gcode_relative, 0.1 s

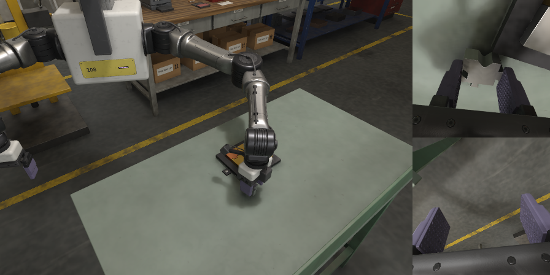R 528 -240 99, 0 0 -100, 0 -100 0, 94. L 625 448 37, -1 0 -100, -59 81 0, 47. Base. Camera 1139 226 690, -75 12 -65, 16 99 0

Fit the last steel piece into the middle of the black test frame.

T2 G91 G1 X0.1 Y0.2 Z10.6 A0.0 B0.0 C0.0 S37.3
